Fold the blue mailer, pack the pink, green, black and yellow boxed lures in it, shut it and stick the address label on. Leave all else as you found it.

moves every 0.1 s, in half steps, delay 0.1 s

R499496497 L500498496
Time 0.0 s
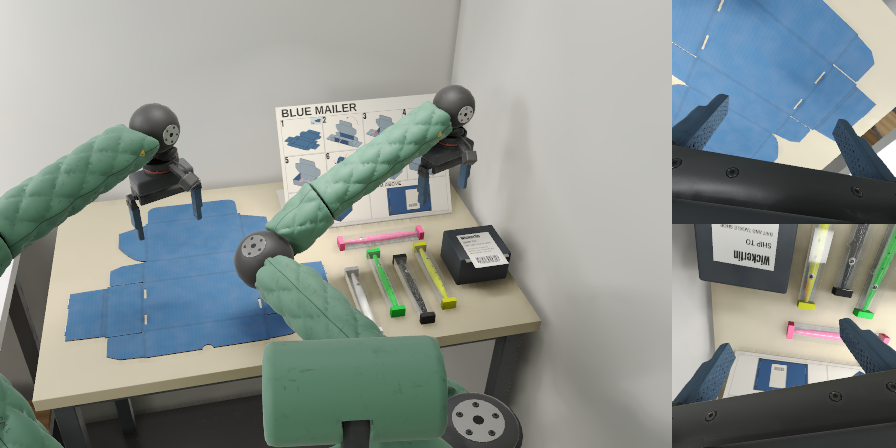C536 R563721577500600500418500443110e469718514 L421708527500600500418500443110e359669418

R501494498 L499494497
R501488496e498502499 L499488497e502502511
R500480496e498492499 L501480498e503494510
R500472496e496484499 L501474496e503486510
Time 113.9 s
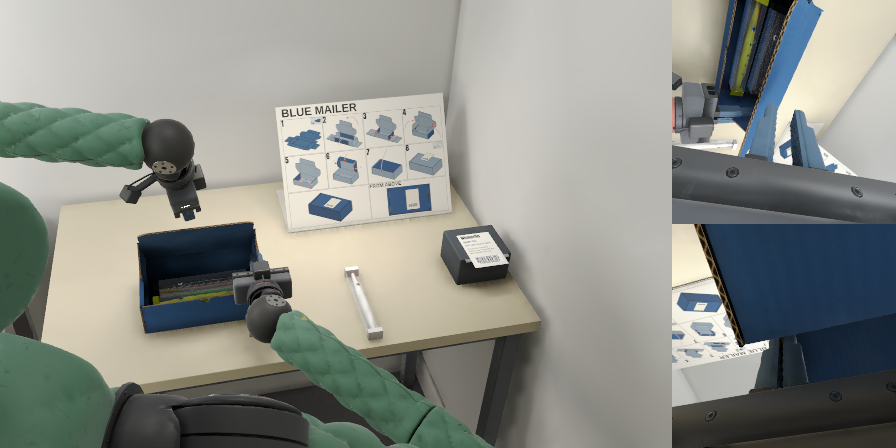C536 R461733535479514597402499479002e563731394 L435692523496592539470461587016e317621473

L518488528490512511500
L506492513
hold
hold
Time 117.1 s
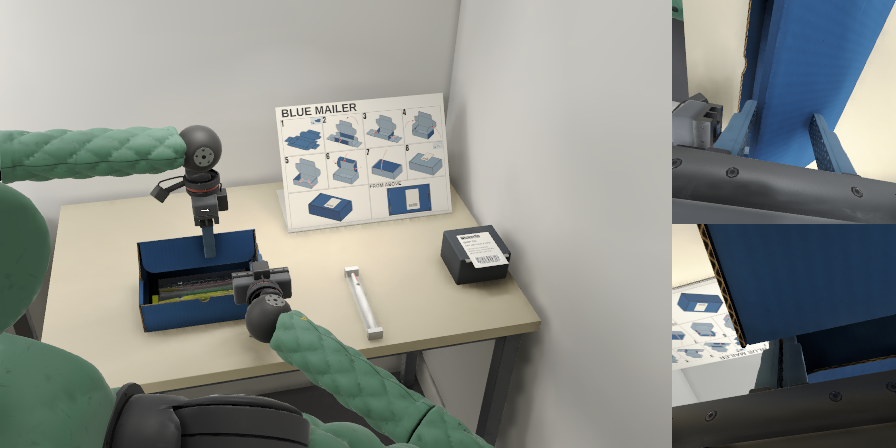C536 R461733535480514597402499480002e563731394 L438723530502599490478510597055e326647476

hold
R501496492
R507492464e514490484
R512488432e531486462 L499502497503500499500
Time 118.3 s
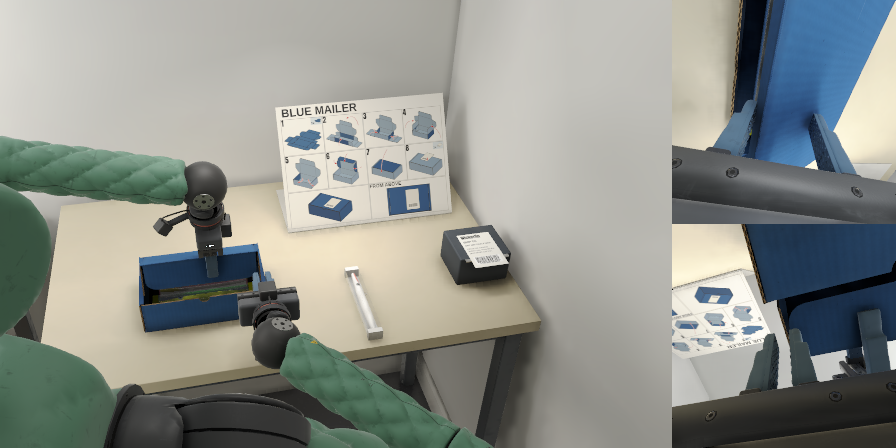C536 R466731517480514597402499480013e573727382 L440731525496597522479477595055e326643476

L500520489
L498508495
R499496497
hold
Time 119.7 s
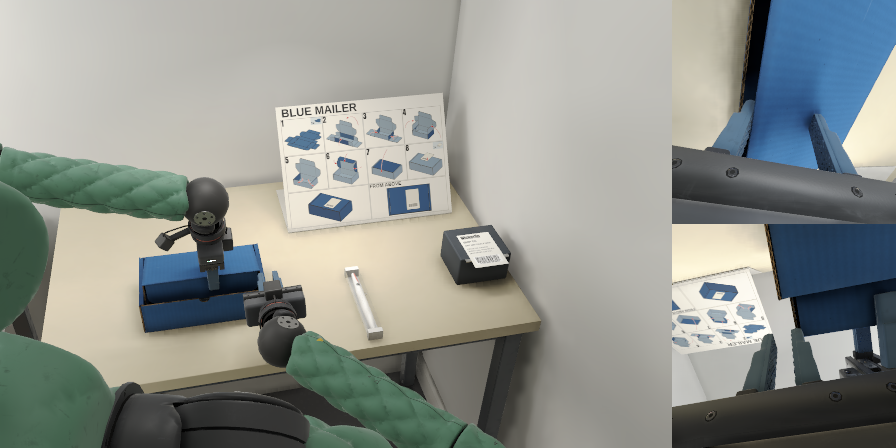C536 R476729518483517597403513480030e581718381 L440736521496598520479480596072e326646476

R624480511499502451500e570396494 L502520484482498496500
R621478513499502451500e559404490 L500522489482500496500
R621478513499502451500e550412484 L498520493484500496500
R622478511499502451500e543418482 L498512495
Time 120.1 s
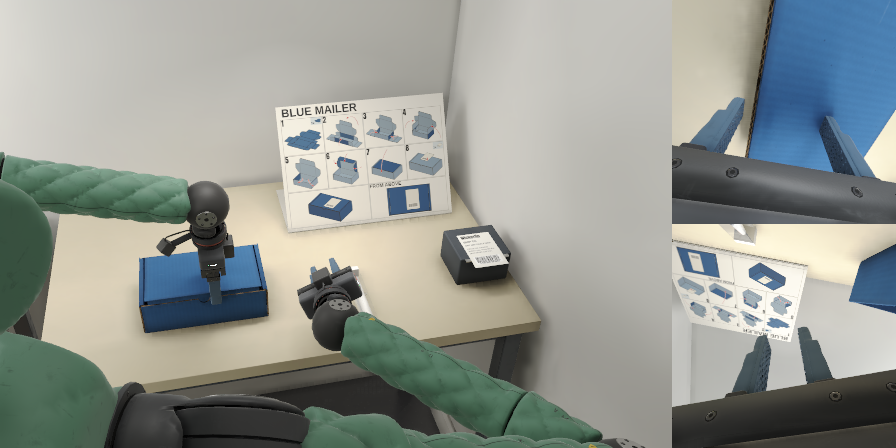C536 R503725521491522597414548481030e595695378 L441741520498600509478491597080e326651476

R622478511499502451500e537424481 L498496495
R626474512500504449500e530432483 L498466495496500499500
R620478510501504451500e524444481 L492436497
R624476509501502451500e520448480 L470424506496500499500
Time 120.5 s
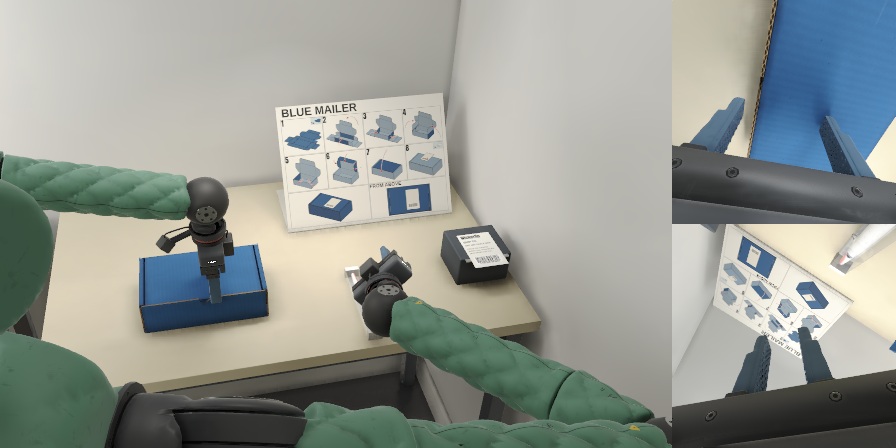C536 R530721524502523597437576483030e603679371 L440735519499600506478493597080e324648476

R622476509499502451500e518452481 L446432514496500499500
R620476510499504451500e514458486 L417452523494500500500
R621476513499504451500 L400466529
R619476512501502451500 L392474533496500499500e437492479
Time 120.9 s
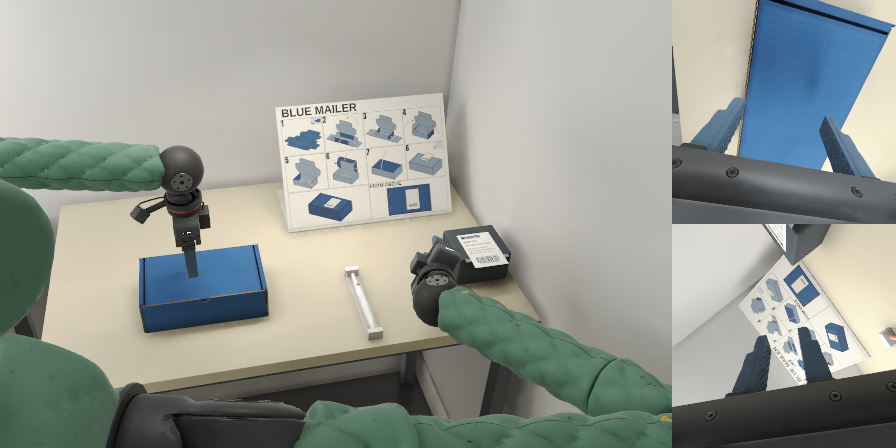C536 R558717527512521597470594483030e607667366 L424724524499600503478497597080e311643472

R615484510500502453500 L397476530496500499500e444492479
R607506511501502458500e500500500 L407476528496500499500e450498479
R589530512500502466500 L421480522e461500484
R552558509499502480500 L443488515
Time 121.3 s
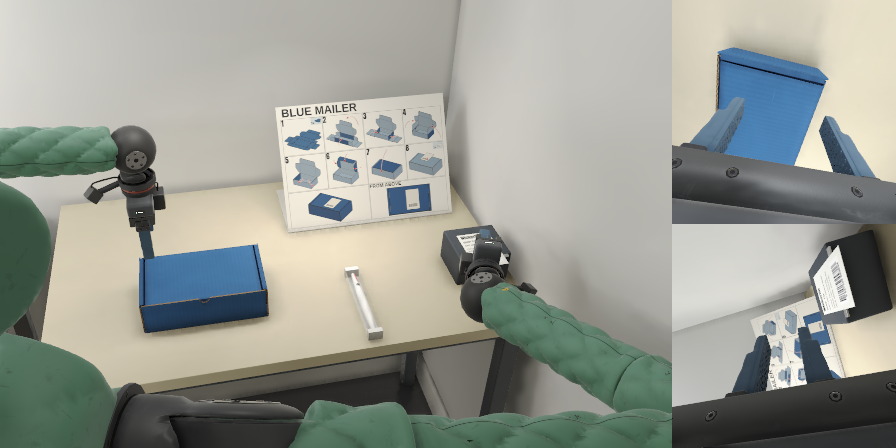C536 R581718530519517597500599483030e608664363 L405720530500600501478499598080e297640466

R524576509500502489500 L460490511497500501500
R506584507 L479492505
R500576506 L492496499500500500500
R497544501
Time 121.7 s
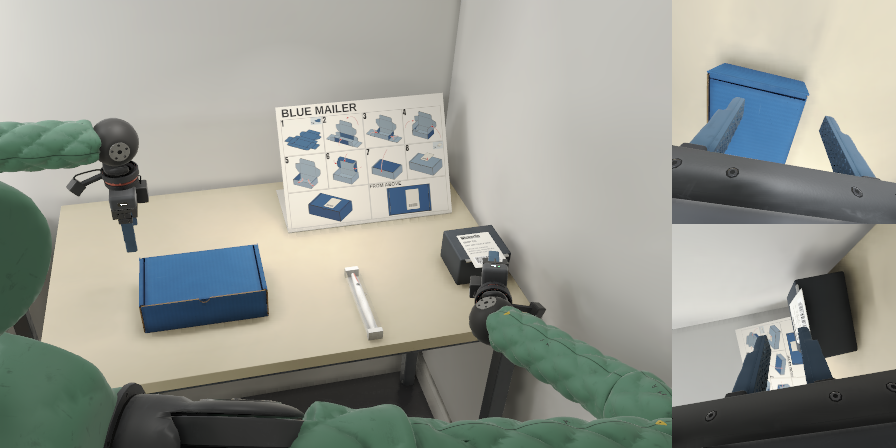C536 R585736532520516597504598483030e605674367 L399719532500600500478500598080e294640465

R497512497
hold
hold
hold
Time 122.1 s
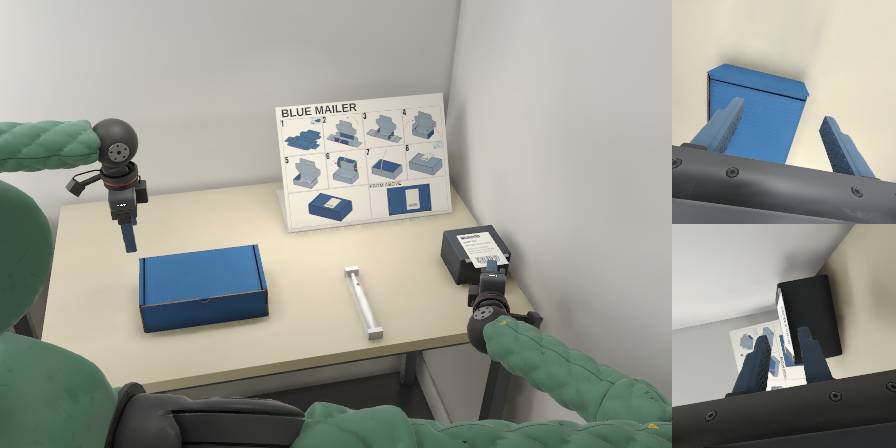C536 R584738532520516597504598483030e605675367 L399719532500600500478500598080e293640465

hold
hold
L496498499
hold
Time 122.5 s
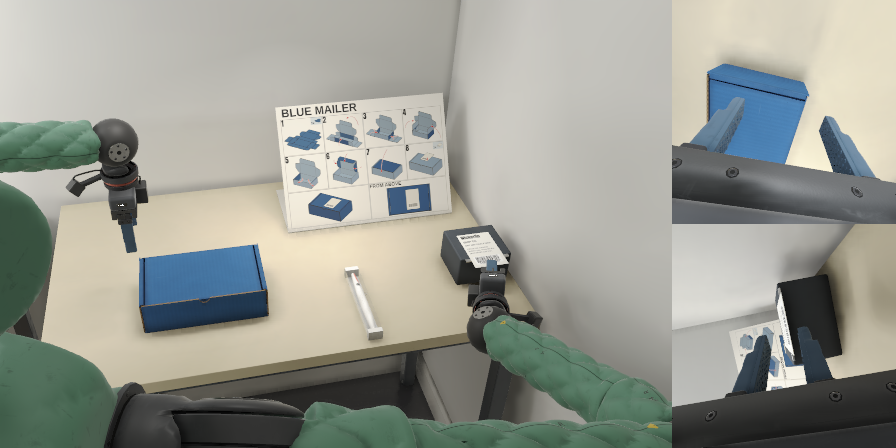C536 R585738532520516597504598483030e605675367 L399719532500600500478500598080e294640465

L497498497
hold
hold
R503502520 L499498497500500500460
R506508543 L499498497500500500460
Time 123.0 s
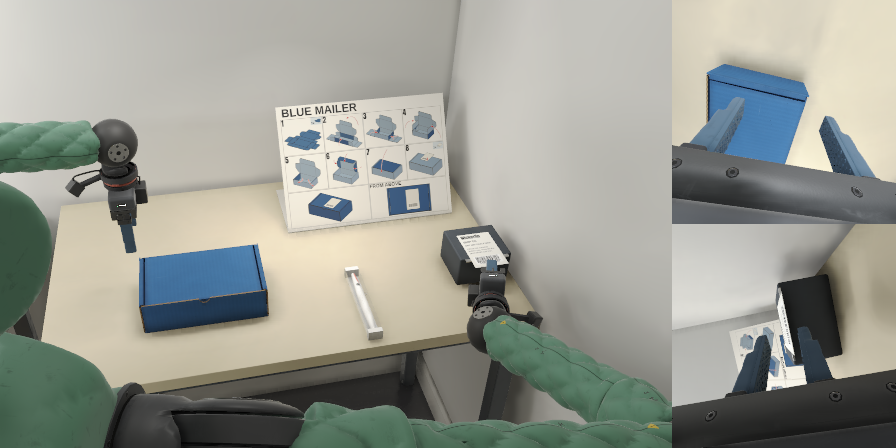C536 R585738534520516597504598483030e604676369 L399719532500600500478500598080e294640465

R505508544 L498498499500500500460
R505504532 L498498499500500500460
R503498516 L497496497500500500472
hold
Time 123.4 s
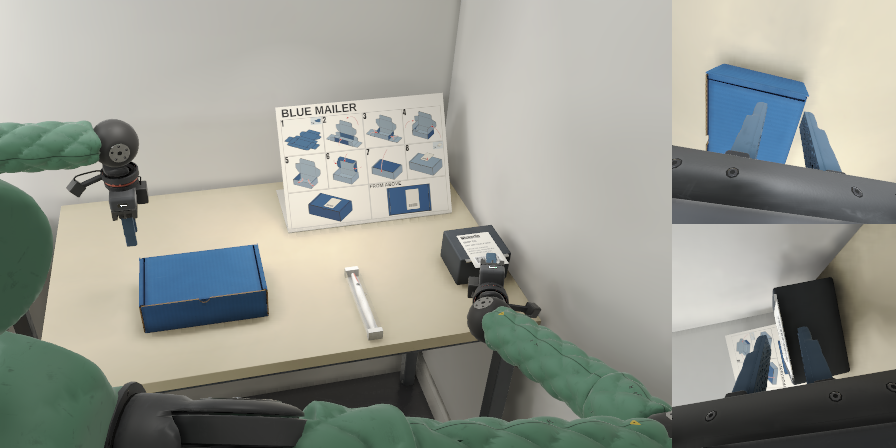C536 R586740542520516597504598483030e602681374 L399719532500600500478500598014e294640465

R497494497
L499496497
hold
hold
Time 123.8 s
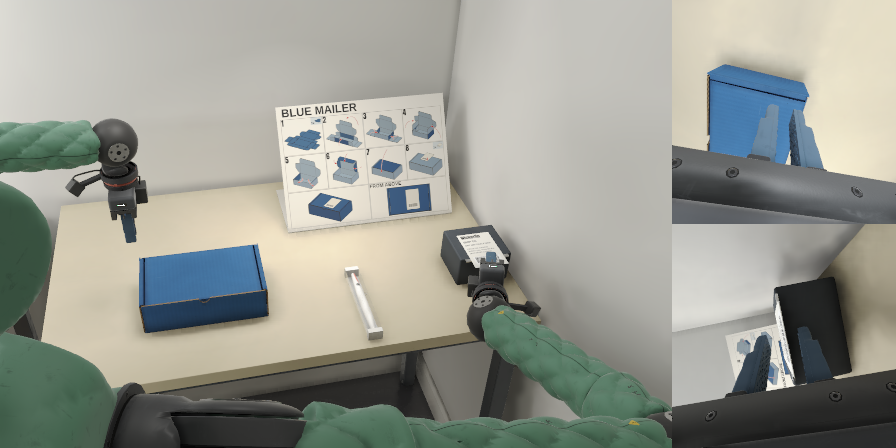C536 R586740541520516597504598483030e602681374 L399719532500600500478500598013e294640465

hold
hold
hold
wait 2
L497496497
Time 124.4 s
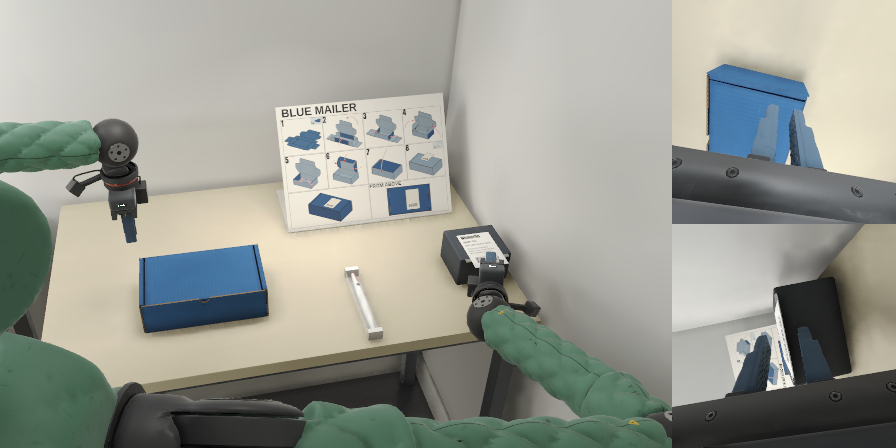C536 R586740541520516597504598483030e602681374 L399719532500600500478500598013e294640465

R499494497
R499494497 L497496497
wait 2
R499496497500500500470
hold
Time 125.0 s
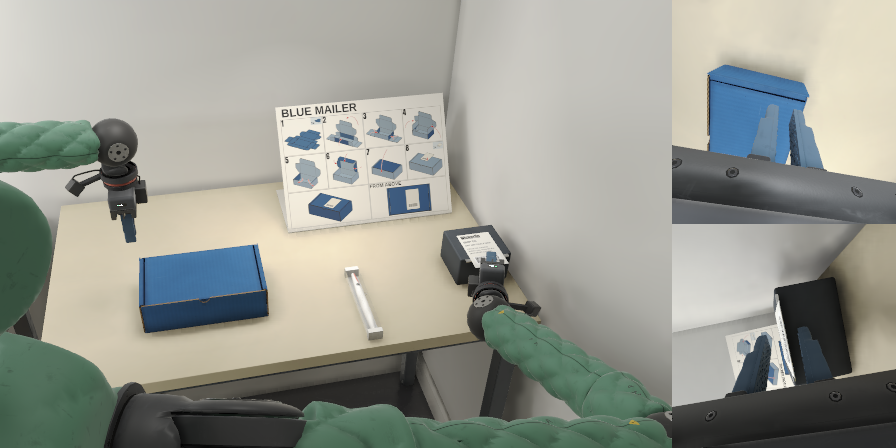C536 R586740541520516597504598483030e602681374 L399719532500600500478500598013e293640465

hold
hold
R497496497
R498474495e500490511
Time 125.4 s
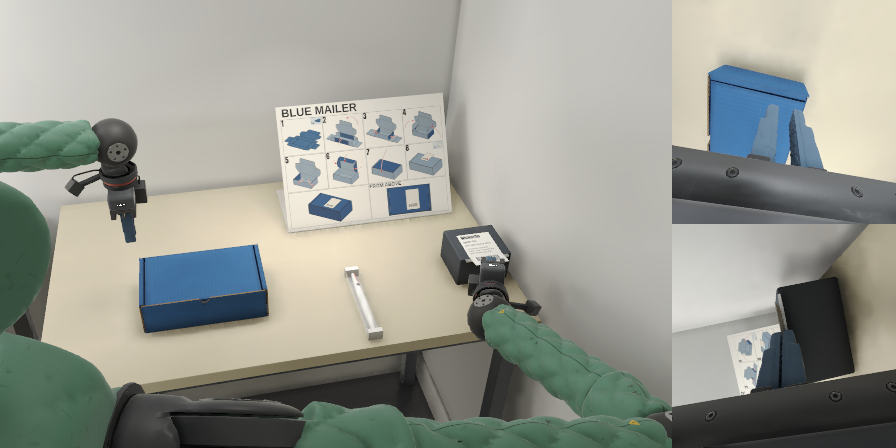C536 R586739541520516597504599483000e602681374 L399719532500600500478500598013e294640465

R496444492
R493424491
R478426490
R441448487
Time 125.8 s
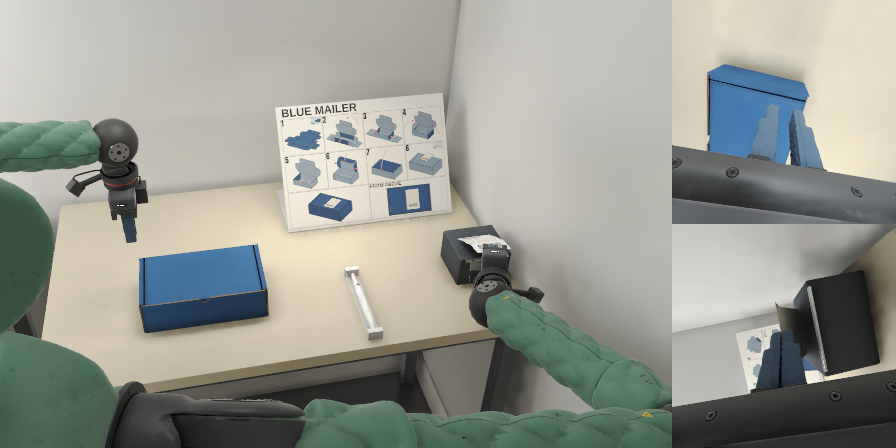C536 R585726540520516597504598483000e605673371 L399719532500600500478500598013e293640465

R401472485
R378490485e485524535
R377496487
R380494486
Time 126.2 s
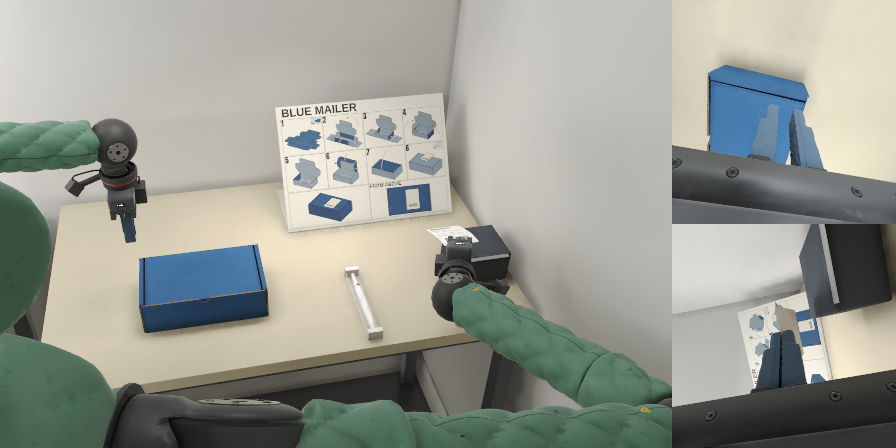C536 R561723537520516597504598483000e603675375 L399719532500600500478500598013e294640465

R377496482
R377496482
R376496484e465548555
R378496485500502500500e462548558
